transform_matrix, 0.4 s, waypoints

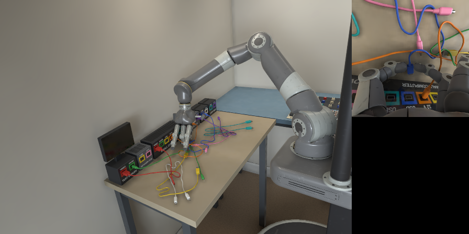R 616 79 8, -8 21 -98, -36 91 22, 15, tips 0 -20 158, 30 123 159, 0 18 160, -30 125 157. Base. Camera -143 940 653, 63 -67 -40, -76 -64 -13
matrix: -0.930 -0.359 -0.079 0.616 -0.367 0.907 0.207 0.079 -0.003 0.222 -0.975 0.008; gripper: 0.015; thumb: 0.000 -0.020 0.158; index: 0.030 0.123 0.159; middle: 0.000 0.018 0.160; ring: -0.030 0.125 0.157
base: 0.000 0.000 0.000

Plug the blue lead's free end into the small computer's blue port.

matrix: -0.931 -0.359 -0.068 0.616 -0.366 0.916 0.167 0.080 0.002 0.180 -0.984 0.005; index: 0.030 0.126 0.156
